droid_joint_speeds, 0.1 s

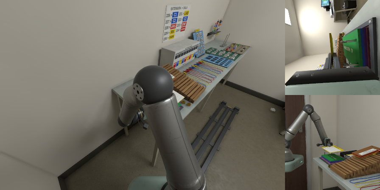R joints -32 31 7 127 96 -96 71, 465 52 104, 50 -86 -1, 3 4 -100, 5. Torso joints 370. Base. Head 0 42. Camera 16 150 588, 74 0 -67, 0 -100 0

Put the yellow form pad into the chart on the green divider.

[-0.04, 0.08, 0.00, 0.06, -0.03, -0.03, 0.11, 1.00, 0.001, 0.000, 0.000, 0.00, 0.00, 0.00]
